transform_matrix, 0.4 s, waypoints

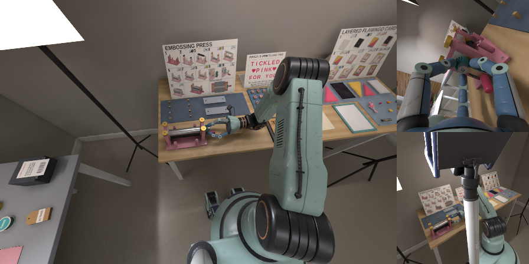R 382 93 82, -1 100 -4, -4 -4 -100, 32, tips 0 -24 146, 20 12 146, -21 12 146. Base. Camera 37 201 694, 47 -7 -88, -14 -99 0
matrix: 0.999 -0.045 -0.013 0.382 0.011 -0.038 0.999 0.093 -0.045 -0.998 -0.038 0.082; gripper: 0.032; thumb: 0.000 -0.024 0.146; index: 0.020 0.012 0.146; middle: -0.021 0.012 0.146
base: 0.000 0.000 0.000

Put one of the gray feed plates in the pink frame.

matrix: 0.999 -0.045 -0.013 0.381 0.011 -0.038 0.999 0.072 -0.045 -0.998 -0.038 0.082; gripper: 0.071; thumb: 0.000 -0.049 0.146; index: 0.042 0.024 0.146; middle: -0.043 0.025 0.147
